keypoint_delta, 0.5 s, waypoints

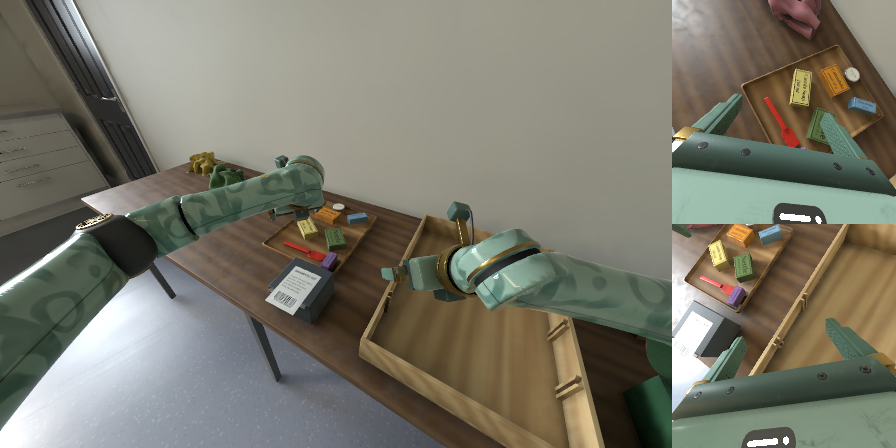R 157 335 301, -13 73 67, 98 0 18, 110. L -111 339 510, -24 75 62, 94 1 35, 110. Base. Head 8 37. Camera 504, 0 60 80, 100 0 0

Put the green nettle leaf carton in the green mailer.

R500500500 L500500500 B542517511
